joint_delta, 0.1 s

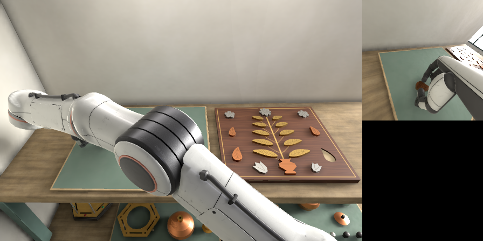R joints -70 56 51 -67 94 96, 456 653 37, 13 17 -98, 77 -64 -1, 11, tips 25 42 155, 26 86 157, 9 63 89, -14 59 81, -31 59 73. Torso joints 377. Base. Camera -35 213 605, 74 19 -65, 22 -97 -4

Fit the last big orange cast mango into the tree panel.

R516461563515436502489t502515493i502486493m500500500r500502499l500501499 B500500500
